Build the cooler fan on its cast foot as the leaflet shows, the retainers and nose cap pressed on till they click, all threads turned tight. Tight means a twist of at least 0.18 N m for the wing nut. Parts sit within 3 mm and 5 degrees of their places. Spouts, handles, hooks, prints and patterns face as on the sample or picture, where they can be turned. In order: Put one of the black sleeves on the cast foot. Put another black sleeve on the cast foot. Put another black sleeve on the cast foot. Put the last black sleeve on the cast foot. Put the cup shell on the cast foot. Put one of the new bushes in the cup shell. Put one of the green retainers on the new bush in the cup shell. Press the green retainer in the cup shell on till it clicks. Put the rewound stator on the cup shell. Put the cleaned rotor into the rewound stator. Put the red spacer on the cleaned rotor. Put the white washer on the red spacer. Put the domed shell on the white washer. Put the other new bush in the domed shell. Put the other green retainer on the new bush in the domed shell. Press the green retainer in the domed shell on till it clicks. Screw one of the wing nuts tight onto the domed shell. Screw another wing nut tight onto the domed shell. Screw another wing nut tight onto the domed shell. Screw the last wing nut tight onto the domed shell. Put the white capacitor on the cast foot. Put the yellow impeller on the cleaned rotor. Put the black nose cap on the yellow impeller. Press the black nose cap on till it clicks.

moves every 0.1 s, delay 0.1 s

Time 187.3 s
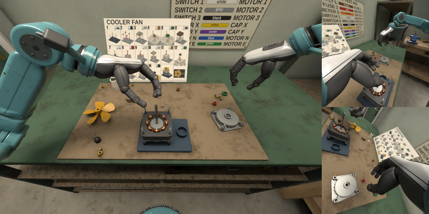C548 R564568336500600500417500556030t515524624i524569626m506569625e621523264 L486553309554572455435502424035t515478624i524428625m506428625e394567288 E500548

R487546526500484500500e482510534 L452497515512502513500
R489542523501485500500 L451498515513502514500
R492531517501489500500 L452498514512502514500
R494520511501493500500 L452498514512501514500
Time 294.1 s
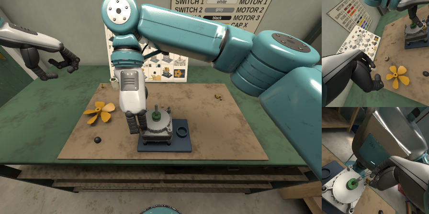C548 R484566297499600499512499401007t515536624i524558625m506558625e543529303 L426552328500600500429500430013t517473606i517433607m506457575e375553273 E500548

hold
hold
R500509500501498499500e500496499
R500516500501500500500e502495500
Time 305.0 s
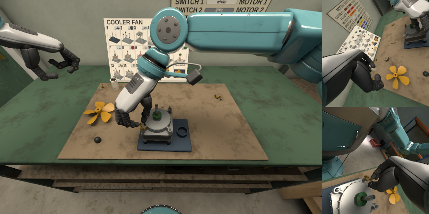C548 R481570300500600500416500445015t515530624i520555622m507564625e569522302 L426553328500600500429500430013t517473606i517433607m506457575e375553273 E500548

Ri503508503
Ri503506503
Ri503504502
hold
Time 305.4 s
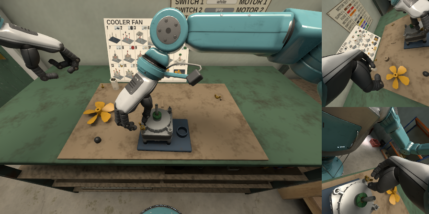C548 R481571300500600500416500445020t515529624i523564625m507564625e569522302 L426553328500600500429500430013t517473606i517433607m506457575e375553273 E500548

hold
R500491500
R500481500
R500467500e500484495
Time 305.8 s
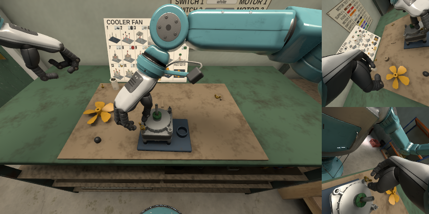C548 R481567300500600500416500445020t515529624i524564625m507564625e569521301 L426553328500600500429500430013t517473606i517433607m506457575e375553273 E500548

R502458501500502500500t500498500i500502500m500502500e499477493
R507455504500507500500
R514461508500512500500
R518475511500517500500
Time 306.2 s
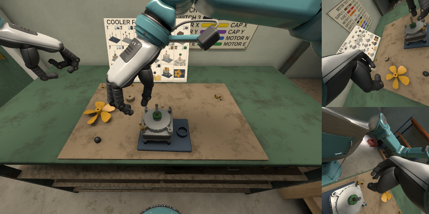C548 R484550302500600500412500453024t515527624i524566625m507566625e572512298 L426552328500600500429500430013t517473606i517433607m506457575e375553273 E500548

R520489512499519500500
R520500513500519500500e527493488
R521505514500519500500e526493487
R521508513500519500500
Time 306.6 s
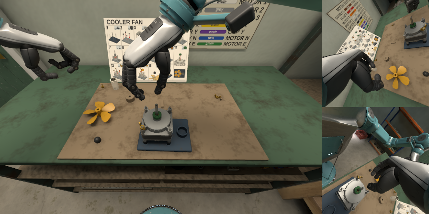C548 R492548307500600500402500479024t515527624i524566625m507566625e582509293 L426552328500600500429500430013t517473606i517433607m506457575e375553273 E500548

R521510513500519500500
R520511513500519500500
R520511513500519500500
R521511512500519500500e518495486
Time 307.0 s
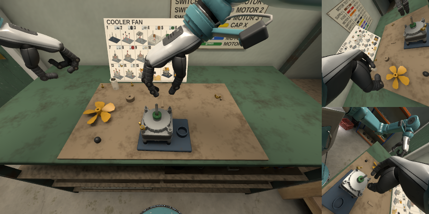C548 R500552312499600500400499506024t515527624i524566625m507566625e592508288 L426552328500600500429500430013t517473606i517433607m506457575e375553273 E500548

R521511512500519500500e516493485
R520511512500519500500
R520511513500519499500
R521511513500519499500
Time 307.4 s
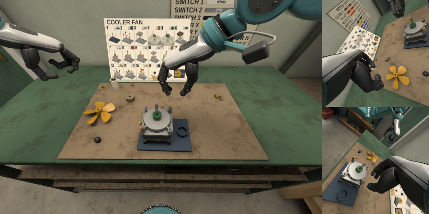C548 R509557317500600500406500533024t515527624i524566625m507566625e598506282 L426552328500600500429500430013t517473606i517433607m506457575e375553273 E500548

R521511513500519500500
R520511513500519500500
R520511513500519500500e506493489
R519510512500518500500
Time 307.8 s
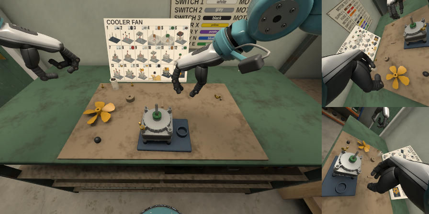C548 R517562323499600500418500558024t515527624i524566625m507566625e602505277 L426552328500600500429500430013t517473606i517433607m506457575e375553273 E500548

R517509510500516499500
R513506508501512499500
R509505506501509500500e503502498
R507504504500507500500e505506500
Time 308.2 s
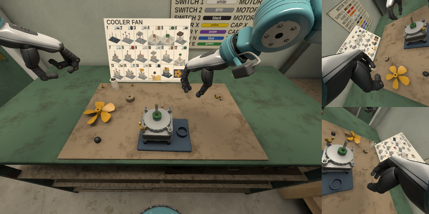C548 R523564326500600501431499572024t515527624i524566625m507566625e604503275 L426552328500600500429500430013t517473606i517433607m506457575e375553273 E500548

R508504505500507500500e504507501
R511505507500510500500
R515508509500514500500
R518510511500517500500e504504499
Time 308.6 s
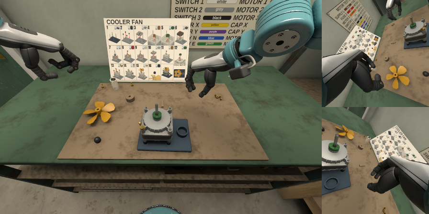C548 R528567329500600500442500581024t515527624i524566625m507566625e605505275 L426552328500600500429500430013t517473606i517433607m506457575e375553273 E500548

R519510512500518499500e505509502
R520511513500518499500
R520511513500519500500
R520511512500519500500
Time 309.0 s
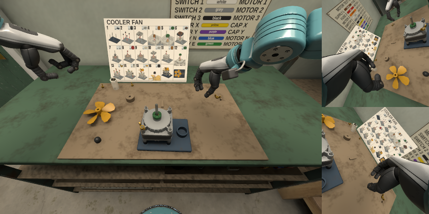C548 R536571334500600500465500594024t515527624i524566625m507566625e607509275 L426553328500600500429500430013t517473606i517433607m506457575e375553273 E500548

R519510512500519500500
R520510513500518500500
R520511513500518500500
R520511512500518499500e501511506
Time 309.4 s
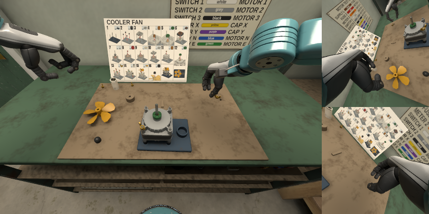C548 R544576340499600500491500600024t515527624i524566625m507566625e607510276 L426553328500600500429500430013t517473606i517433607m506457575e375553273 E500548

R519511512500519499500e499509507
R519510512500519500500
R520510513500519500500
R520511512500518500500
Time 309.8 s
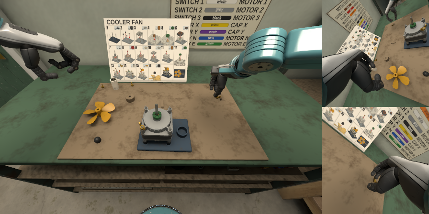C548 R553580345500600499519501598024t515527624i524566625m507566625e606513279 L426552328500600500429500430013t517473606i517433607m506457575e375553273 E500548

R520511513500518500500
R520511512500518499500
R519510512500518499500
R518510511500517500500e497511508
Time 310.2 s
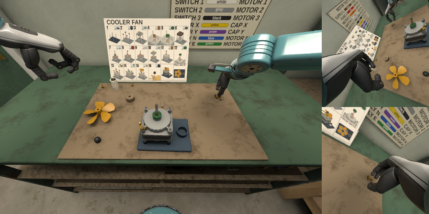C548 R561585350500600499543501590024t515527624i524566625m507566625e604516282 L426552328500600500429500430013t517473606i517433607m506457575e375553273 E500548

R516508510500516500500e498511507
R512507508500512500500
R507504505500507500500
R504502502
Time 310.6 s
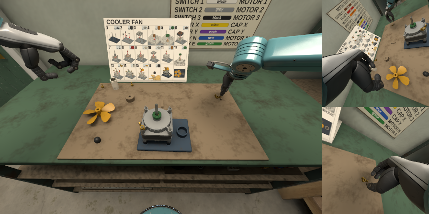C548 R566587353499600499559501581024t515527624i524566625m507566625e604519284 L426552328500600500429500430013t517473606i517433607m506457575e375553273 E500548

hold
hold
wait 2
R497507503500498500500
R494514506500495500500
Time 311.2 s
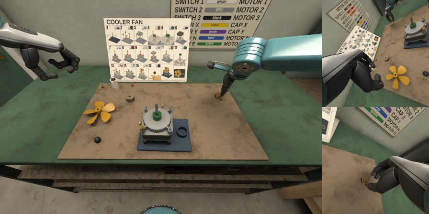C548 R566588353499600499559501581024t515527624i524566625m507566625e603519285 L426552328500600500429500430013t517473606i517433607m506457575e375553273 E500548

R493517506500494500500
R495516504500496500500
R497515502500498500500
R499513501
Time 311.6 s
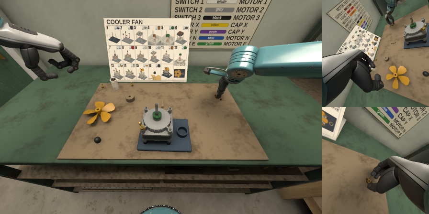C548 R564594355500600499553501585024t515527624i524566625m507566625e602523287 L426552328500600500429500430013t517473606i517433607m506457575e375553273 E500548

R500508500
hold
hold
Rt500504500i500498500m500498500
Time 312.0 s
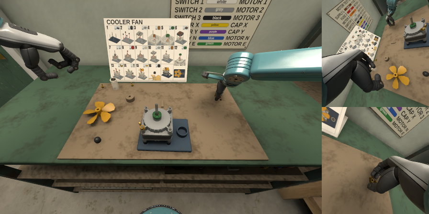C548 R564597356500600499553501585024t515527624i524566625m507566625e602524288 L426552328500600500429500430013t517473606i517433607m506457575e375553273 E500548

Rt500506500i500495500m500495500
hold
Rt500505500i500495500m500495500
Rt500505500i500495500m500495500
Rt500505500i500495500m500495500
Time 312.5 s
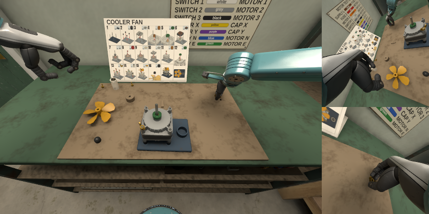C548 R564597356500600499553501585013t515533625i524561626m507560625e602524288 L426552328500600500429500430013t517473606i517433607m506457575e375553273 E500548

Rt500505500i500494500m500495500
Rt500505500i500494500m500495500
Rt500501500i500494500m500499500
Rt500505498i499498499m499499499
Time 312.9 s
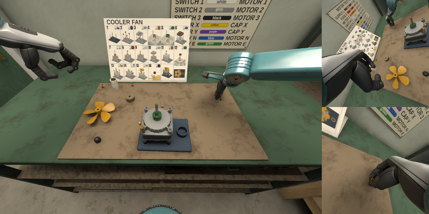C548 R564597356500600499553501585005t515536625i524556626m507555626e602524288 L426552328500600500429500430013t517473606i517433607m506457575e375553273 E500548

Rt501509497i499498498m499497498
Rt501510497
Ri499496498m500496498
hold
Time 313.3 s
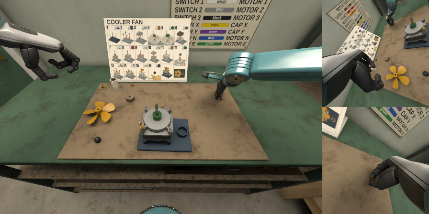C548 R564597356500600499553501585004t515537625i524556625m506556625e602524288 L426552328500600500429500430013t517473606i517433607m506457575e375553273 E500548

hold
R500496500
R499491500500499500500
R493484497501496500500e501490496
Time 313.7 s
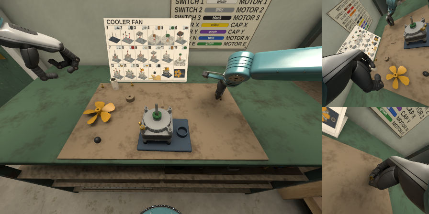C548 R564595355499600499553501585004t515537625i524556625m506555625e602523287 L426552328500600500429500430013t517473606i517433607m506457575e375553273 E500548

R486481493501492500500e500487496
R477482489500487500500
R471485486499483500500
R467486484500481500500
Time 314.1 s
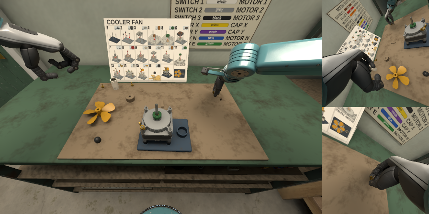C548 R555588351500600499538501593004t515537625i524556625m506555625e602519286 L426552328500600500429500430013t517473606i517433607m506457575e375553273 E500548

R466486484500480500500
R466486484500480500500e495489499
R467486484500480500500
R467487483500481500500
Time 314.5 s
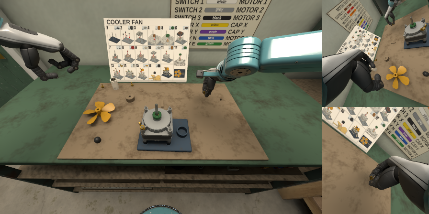C548 R541583345500600500510500600004t515537625i524556625m506555625e601515285 L426552328500600500429500430013t517473606i517433607m506457575e375553273 E500548

R467487484500481500500
R466486484499481501500
R466486484499481501500
R467486483500480500500e492492502
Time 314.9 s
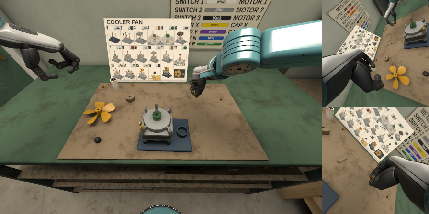C548 R527577338500600499482501598004t515537625i524556625m506555625e598513286 L426552328500600500429500430013t517473606i517433607m506457575e375553273 E500548

R467487483500480500500e490490502
R467486484500481500500
R466486484500481501500
R466486484500481501500
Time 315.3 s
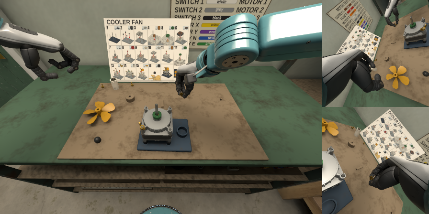C548 R513571331501600500456500590004t515537625i524556625m506555625e593509287 L426552328500600500429500430013t517473606i517433607m506457575e375553273 E500548

R467487484499481500500
R467487484499480500500
R467487484500480500500e483495506
R467486484500481501500e481495506
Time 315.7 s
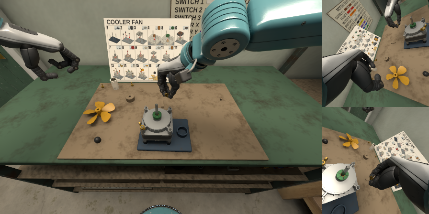C548 R499566324501600499432501573004t515537625i524556625m506555625e586508290 L426552328500600500429500430013t517473606i517433607m506457575e375553273 E500548

R467487484500481501500e480497507
R469494485500482500500
R473503487500484500500
R483511491500490500500
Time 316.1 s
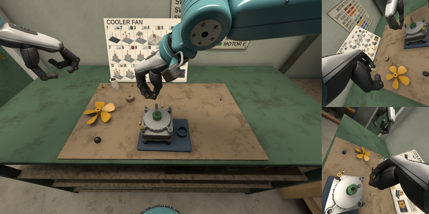C548 R487563318501600500416501554004t515537625i524556625m506555625e578508294 L426552328500600500429500430013t517473606i517433607m506457575e375553273 E500548

R493514497
R499511499
hold
R500500500500500501500
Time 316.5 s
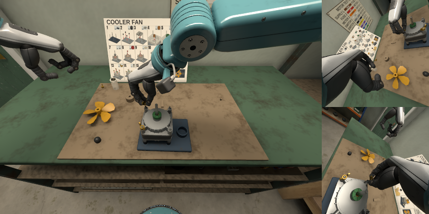C548 R485567317501600500414501551004t515537625i524556625m506555625e577510295 L426552328500600500429500430013t517473606i517433607m506457575e375553273 E500548

hold
hold
hold
R500501501500503500500
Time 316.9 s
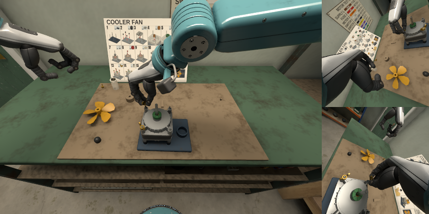C548 R485567317500600500414500551004t515537625i524556625m506555625e577510295 L426552328500600500429500430013t517473606i517433607m506457575e375553273 E500548

R500501501500505500500
R500501500500506500500
R500501500500505500500
R500501501500503499500
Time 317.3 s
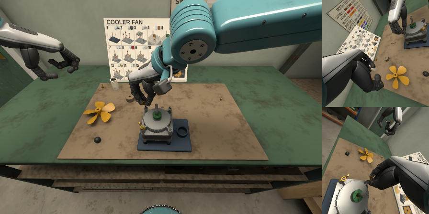C548 R485567317500600500418500557004t515537625i524556625m506555625e577509295 L426552328500600500429500430013t517473606i517433607m506457575e375553273 E500548

hold
hold
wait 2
R500502499
R501503499t500508497
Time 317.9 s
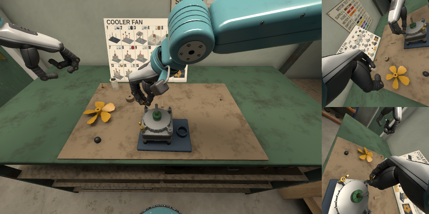C548 R485567317501600500418501558004t515537625i524556625m506555625e576509295 L426552328500600500429500430013t517473606i517433607m506457575e375553273 E500548

R501504499
R500504500
R500505500
R500505500
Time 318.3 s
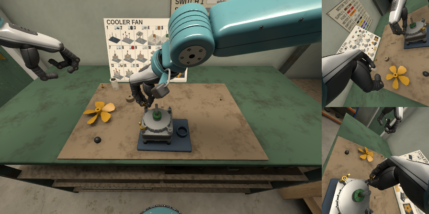C548 R485569317501600500418501558004t515537624i524556625m506556625e576509295 L426552328500600500429500430013t517473606i517433607m506457575e375553273 E500548

R500505500
R500505500
hold
R501501500
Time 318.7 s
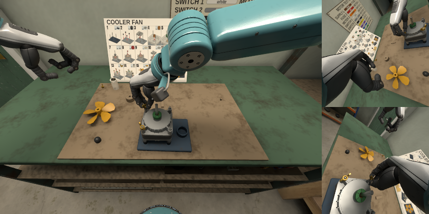C548 R485571317501600500418501558003t515538624i524556625m506555625e576510296 L426552328500600500429500430013t517473606i517433607m506457575e375553273 E500548

hold
hold
Rt500504499i499498499m500498499
Rt500499500i500499500m500499500
Ri500501500m500501500
Rt500499500
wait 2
R500499500500500501500
R499497500500504501500e500493497
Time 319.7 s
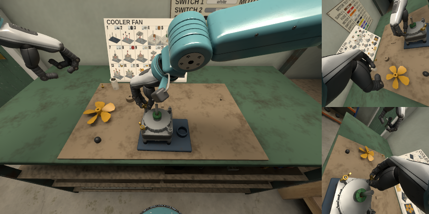C548 R485571317501600500418501558007t515536624i524558625m507557625e576510296 L426552328500600500429500430013t517473606i517433607m506457575e375553273 E500548

R499498500500519501500e492491498
R499499500500535500500e480490500
R499499500500547500500
R499499500500555500500
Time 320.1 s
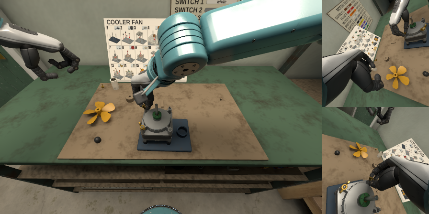C548 R484570317500600499450501586008t515535624i524558626m507559626e569506295 L426552328500600500429500430013t517473606i517433607m506457575e375553273 E500548

R500500499501560500500e444481493
R500500500501561499500m500497499
R499500500500561500500e447514504
R499500500500561500500t501502499m499497498e452535512
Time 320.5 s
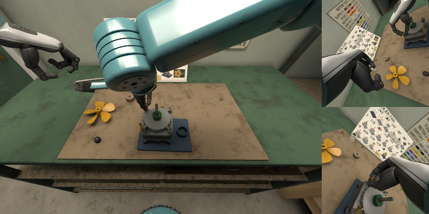C548 R484570317500600500533500595009t514535625i524558625m507559626e547503294 L426552328500600500429500430013t517473606i517433607m506457575e375553273 E500548

R500497500500539500500m499496498
R500488499500494499500
R501484499500457500500t501503499
R502490499500440500500t500501500
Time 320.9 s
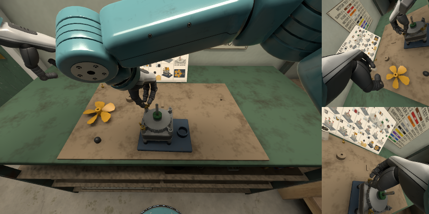C548 R484566317500600500538500593005t515537624i524558625m506556624e547507297 L426552328500600500429500430013t517473606i517433607m506457575e375553273 E500548

R501498500500438500500t500500501m500501500
R500500501500438500500t500499501m500502501e558519506
R500500500500439500500m500503501
R501500500500442501500e544525501
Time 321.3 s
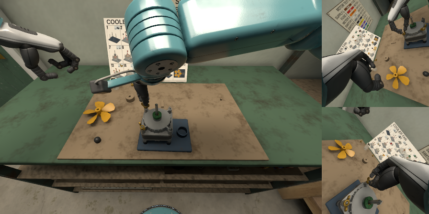C548 R484566317501600500452500588006t515536624i524558625m506557625e569514299 L426552328500600500429500430013t517473606i517433607m506457575e375553273 E500548

R501501501499445501500
R500500502499448501500
R500500501500450500500
R500500501500450500500e495524507
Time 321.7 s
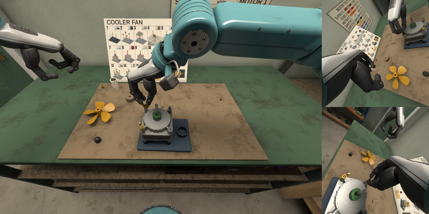C548 R484566317500600500405500531007t515536624i524558625m506558625e579526300 L426553328500600500429500430013t517473606i517433607m506457575e375553273 E500548

R500501501500450500500
R500500501500449501500
R500500500500445500500e461517510
R499500500501440500500
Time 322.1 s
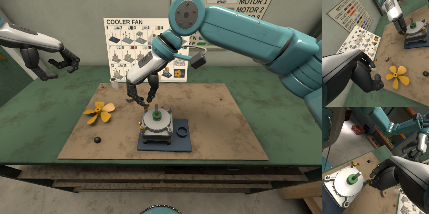C548 R485566317500600500409500459007t515536624i524557625m506558625e569535304 L426552328500600500429500430013t517473606i517433607m506457575e375553273 E500548

R499500500501438500500
R499501500500443500500e441492498
R500500499500464499500
R500499499501486499500
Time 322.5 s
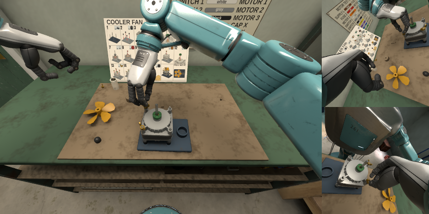C548 R484566317499600499460499408007t515536624i524557625m506558625e548534305 L426553328500600500429500430013t517473606i517433607m506457575e375553273 E500548

hold
R500501501
hold
R500506500500499500500
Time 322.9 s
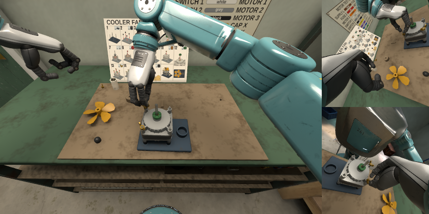C548 R484566317500600500462500408007t515536624i524557625m506558625e547534304 L426553328500600500429500430013t517473606i517433607m506457575e375553273 E500548

R500514501500497500500e500500500
R500515501500512500500e517499502
R500508501501537499500e541503503
R502502500501556500500e561502500
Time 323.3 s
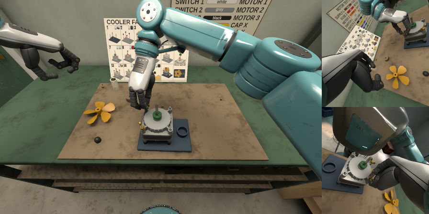C548 R484570317501600500444501417008t515536625i524558625m506559625e554534305 L426552328500600500429500430013t517473606i517433607m506457575e375553273 E500548

R501500500500562501500i499500500
R501500500499560501500m500498500
R500500500500556501500e540476488
R500500500500552501500m500497500
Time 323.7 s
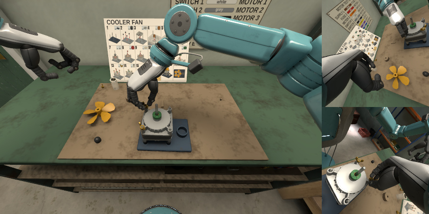C548 R484571317501600501401501487009t515535625i523558625m506560626e575529302 L426552328500600500429500430013t517473606i517433607m506457575e375553273 E500548

R501500500500548501500m500497499
R501500500500546501500m500496499
R500500500500546501500e493463489
R500500499500547500500t501501499m500496498e485475495
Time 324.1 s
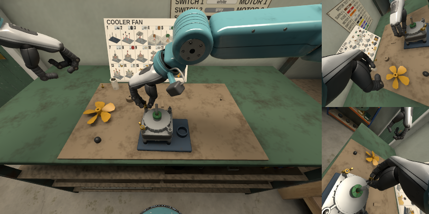C548 R484570317500600500414500551009t515535625i523558626m507559626e578515297 L426552328500600500429500430013t517473606i517433607m506457575e375553273 E500548

R500500499500548500500e476490502
R500500500500553500500
R499499500500559500500
R499499499500562500500t500502500e443482496
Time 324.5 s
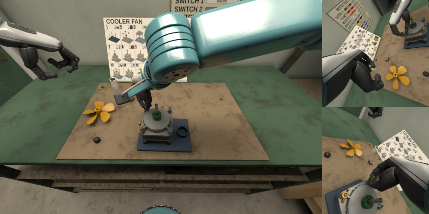C548 R484570317501600500472500596009t515535624i523558626m507558625e564508297 L426552328500600500429500430013t517473606i517433607m506457575e375553273 E500548

R499500500500563500500
R499500500501563500500e445505498
R499500500500562500500t501504500
R499494499500528500500t501504499
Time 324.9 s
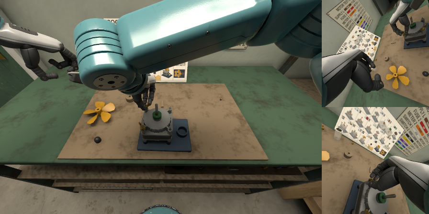C548 R484570317500600500557500582010t514534625i523558625m507558625e541509296 L426552328500600500429500430013t517473606i517433607m506457575e375553273 E500548

R500485499500481500500t501505499
R501485499500449500500t501504499
R501493499499439500500t501500500e554502506
R500500500499438500500t500498500m500502501e558511506
